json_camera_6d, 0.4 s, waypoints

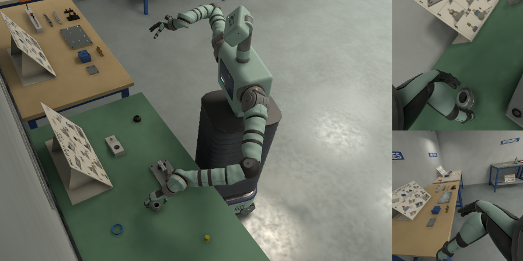R -238 -540 1933, -76 61 20, -32 -63 71, 81, tips 13 -10 103, 18 89 104, 3 90 105. L -176 327 1558, -7 67 74, 96 -15 23, 60, tips 13 -3 104, 20 -75 105, 6 -76 105. Base. Camera 2235, 8 -67 -74
{"right": {"position": [-0.238, -0.540, 1.933], "rotation": [-0.562, -0.476, -0.676, -0.317, -0.631, 0.708], "gripper": 0.081, "thumb": [0.013, -0.010, 0.103], "index": [0.018, 0.089, 0.104], "middle": [0.003, 0.090, 0.105]}, "left": {"position": [-0.176, 0.327, 1.558], "rotation": [-0.268, -0.730, 0.628, 0.961, -0.153, 0.231], "gripper": 0.060, "thumb": [0.013, -0.003, 0.104], "index": [0.020, -0.075, 0.105], "middle": [0.006, -0.076, 0.105]}, "base": [0.000, 0.000, 0.000]}

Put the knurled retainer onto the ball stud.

{"right": {"position": [-0.238, -0.540, 1.933], "rotation": [-0.563, -0.476, -0.676, -0.318, -0.630, 0.708], "gripper": 0.081, "thumb": [0.013, -0.010, 0.103], "index": [0.018, 0.089, 0.104], "middle": [0.003, 0.090, 0.105]}, "left": {"position": [-0.177, 0.337, 1.569], "rotation": [-0.269, -0.729, 0.630, 0.960, -0.153, 0.233], "gripper": 0.060, "thumb": [0.013, -0.003, 0.104], "index": [0.020, -0.075, 0.105], "middle": [0.006, -0.076, 0.105]}, "base": [0.000, 0.000, 0.000]}
